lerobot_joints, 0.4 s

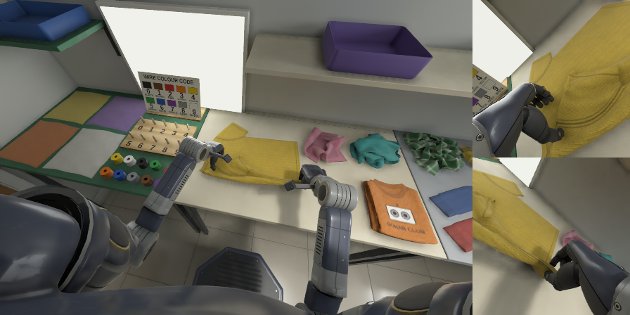R joints 57 -7 -57 117 -3 -71 -6, 440 -169 821, 9 0 -100, 99 6 9, 0, tips 16 40 123, 17 54 124, 6 45 63, -10 43 56, -22 42 51. L joints 52 20 -66 96 13 -70 10, 501 181 777, -3 0 -100, -99 13 3, 60, tips 15 -9 125, 21 -84 125, 4 -84 125, -13 -84 122, -27 -87 109. Torso joints 561. Base. Head 11 55. Camera 103 15 1411, 56 11 -82, 20 -98 0
{"right_j1.pos": 56.6, "right_j2.pos": -7.1, "right_j3.pos": -57.2, "right_j4.pos": 116.5, "right_j5.pos": -2.5, "right_j6.pos": -70.7, "right_j7.pos": -5.6, "right_grip.pos": 0, "right_thumb_x.pos": 16.0, "right_thumb_y.pos": 40.0, "right_thumb_z.pos": 123.0, "right_index_x.pos": 16.7, "right_index_y.pos": 54.4, "right_index_z.pos": 124.0, "right_middle_x.pos": 6.3, "right_middle_y.pos": 44.7, "right_middle_z.pos": 62.6, "right_ring_x.pos": -10.1, "right_ring_y.pos": 43.3, "right_ring_z.pos": 55.7, "right_little_x.pos": -21.9, "right_little_y.pos": 42.1, "right_little_z.pos": 50.9, "left_j1.pos": 52.4, "left_j2.pos": 20.3, "left_j3.pos": -65.8, "left_j4.pos": 96.3, "left_j5.pos": 13.1, "left_j6.pos": -69.5, "left_j7.pos": 9.9, "left_grip.pos": 63, "left_thumb_x.pos": 15.0, "left_thumb_y.pos": -9.3, "left_thumb_z.pos": 124.5, "left_index_x.pos": 21.5, "left_index_y.pos": -84.5, "left_index_z.pos": 125.5, "left_middle_x.pos": 4.3, "left_middle_y.pos": -84.5, "left_middle_z.pos": 125.0, "left_ring_x.pos": -12.7, "left_ring_y.pos": -84.5, "left_ring_z.pos": 121.5, "left_little_x.pos": -27.2, "left_little_y.pos": -87.0, "left_little_z.pos": 109.3, "t1.pos": 560.6, "forward.pos": 0.0, "left.pos": 0.0, "turn_left.pos": 0.0, "pan.pos": 11.3, "tilt.pos": 54.9}

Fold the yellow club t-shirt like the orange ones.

{"right_j1.pos": 46.0, "right_j2.pos": 20.4, "right_j3.pos": -61.1, "right_j4.pos": 105.6, "right_j5.pos": 9.9, "right_j6.pos": -86.6, "right_j7.pos": 17.5, "right_grip.pos": 0, "right_thumb_x.pos": 16.7, "right_thumb_y.pos": 48.5, "right_thumb_z.pos": 119.5, "right_index_x.pos": 18.3, "right_index_y.pos": 44.5, "right_index_z.pos": 120.1, "right_middle_x.pos": 6.2, "right_middle_y.pos": 44.6, "right_middle_z.pos": 63.0, "right_ring_x.pos": -10.2, "right_ring_y.pos": 43.6, "right_ring_z.pos": 55.5, "right_little_x.pos": -21.2, "right_little_y.pos": 41.3, "right_little_z.pos": 51.5, "left_j1.pos": 52.4, "left_j2.pos": 20.3, "left_j3.pos": -65.8, "left_j4.pos": 96.3, "left_j5.pos": 13.2, "left_j6.pos": -69.6, "left_j7.pos": 9.9, "left_grip.pos": 62, "left_thumb_x.pos": 15.0, "left_thumb_y.pos": -9.3, "left_thumb_z.pos": 124.7, "left_index_x.pos": 20.5, "left_index_y.pos": -84.5, "left_index_z.pos": 125.5, "left_middle_x.pos": 4.0, "left_middle_y.pos": -84.2, "left_middle_z.pos": 126.0, "left_ring_x.pos": -12.6, "left_ring_y.pos": -84.2, "left_ring_z.pos": 121.5, "left_little_x.pos": -27.1, "left_little_y.pos": -87.0, "left_little_z.pos": 109.3, "t1.pos": 560.6, "forward.pos": 0.0, "left.pos": 0.1, "turn_left.pos": 0.0, "pan.pos": 11.3, "tilt.pos": 54.9}
